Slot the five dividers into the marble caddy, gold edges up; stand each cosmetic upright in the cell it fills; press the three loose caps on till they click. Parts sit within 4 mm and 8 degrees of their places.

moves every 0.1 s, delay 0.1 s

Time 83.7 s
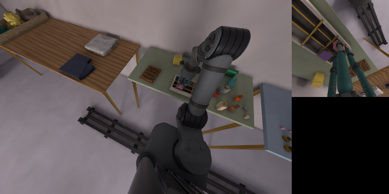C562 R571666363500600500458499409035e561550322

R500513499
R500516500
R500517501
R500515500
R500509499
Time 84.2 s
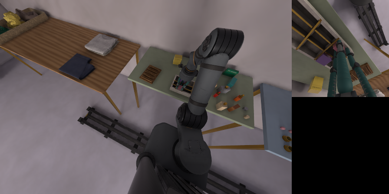C562 R571674363500600499458499409035e562554326

hold
R500500500
hold
R500500500500500500511
R500500500
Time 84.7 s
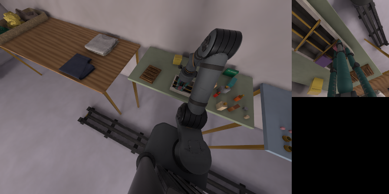C562 R571675363500600500458500409035e562555328

hold
hold
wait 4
R500500499
hold
hold
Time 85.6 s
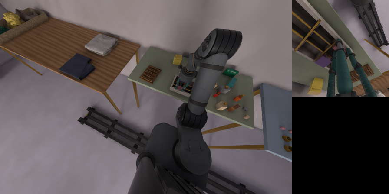C562 R571675363500600500458500409046e562555328

hold
R500490500
R502480499500500500536
R513475495500497500500
R526476489499494500500
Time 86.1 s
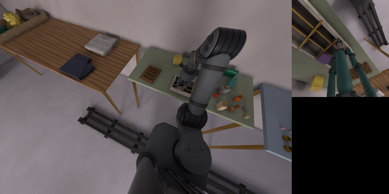C562 R572669362500600500459500409046e562552325

R538481485499491501500
R545487483500489501500
R548491482500489500500
R547493481500489500500
R548494482500488500500
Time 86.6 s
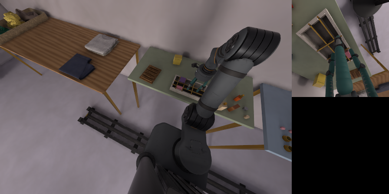C562 R594661354499600500476500403072e574548315

R548494481499489500500
R548495481499489499500
R548495481500489499500
R548495481500489500500
R548495481500489500500
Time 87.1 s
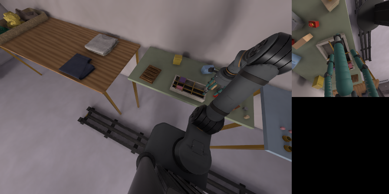C562 R620658343499600500498500400082e590548308

R548495482500488500500
R548495482500488499500
R548497481500489499500
R548499481500489500500
R548502482500489500500
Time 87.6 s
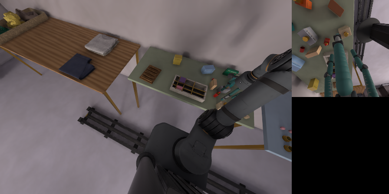C562 R644656334499600500518500402082e607551301

R547508482500489499500
R542517484500490499500
R534525487501492499500
R522527492501495499500
R510523496500498499500
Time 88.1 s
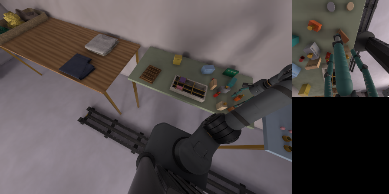C562 R668664325498600500537501407082e624561297

R502513500
hold
hold
R500500500
R500501500
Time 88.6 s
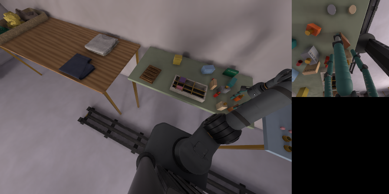C562 R670669324499600500538500408082e628564298

R499503501500499500500
R499506501
R500509501500499500500
R500511500
R500511500
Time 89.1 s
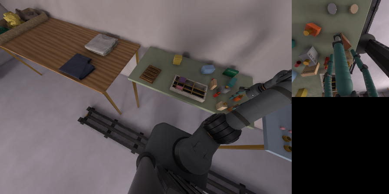C562 R670672325499600500540500408082e628565299

R500510500
R500507500
R500504500501500500477
R500502500
R500501499500500500500
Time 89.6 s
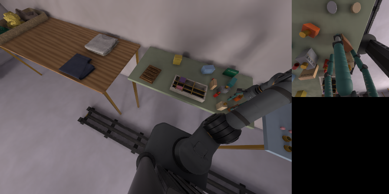C562 R670676324499600500540501408078e630567299

R500501500
hold
hold
R500490500
R499477501
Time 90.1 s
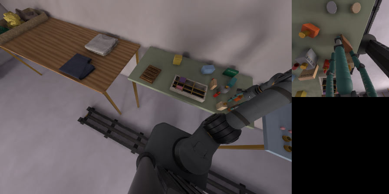C562 R669676324499600500540500408064e630567299

R498463502500499500505
R494455503
R488453507500498500500
R481455513500496500500
R472462519499495501500
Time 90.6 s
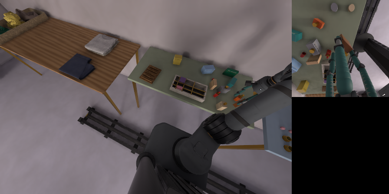C562 R666654327500600501542501409065e622558296

R465470523499493501500
R459482527499492501500
R455492529499492500500
R455500529500491500500
R455504529500491501500
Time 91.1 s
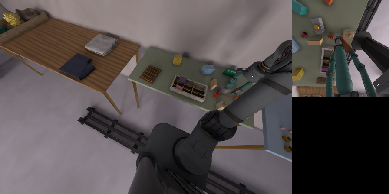C562 R645643341500600500554500416064e607551300

R456506529500491501500
R456506530500492500500
R456507529500492500500
R455507529500491500500
R456506529500491500500
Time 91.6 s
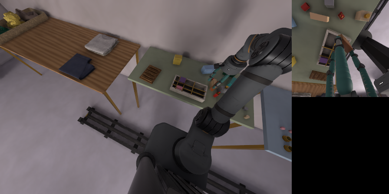C562 R621646356500600499567500426065e594550309

R456506529500492501500
R456507529501491501500
R456507529501491500500
R456506529501491500500
R456507529500492500500
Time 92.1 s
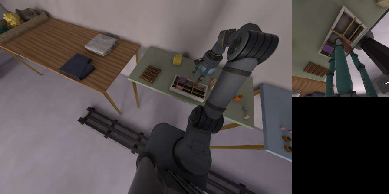C562 R597650372499600499579500438065e581552320

R456508529500492500500
R456509529501491500500
R457510528501491500500
R461512526501493500500
R471514520501495500500
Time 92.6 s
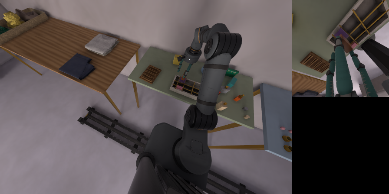C562 R573655387500600499587499451065e568559332

R483513512501496501500
R493508505501498501500
hold
hold
hold
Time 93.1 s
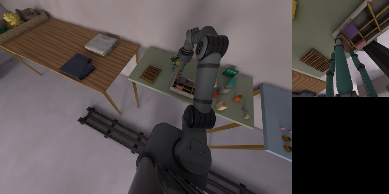C562 R566660392499600499589500455065e563564337

hold
R500503500500499500500
R500506500500499501500
R500510500500499501500
R501514500
R500513500
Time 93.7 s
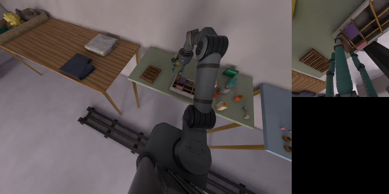C562 R566662392498600499590501456065e564565338

R500511500
R500512500
R500515500
R500516500
R500515500
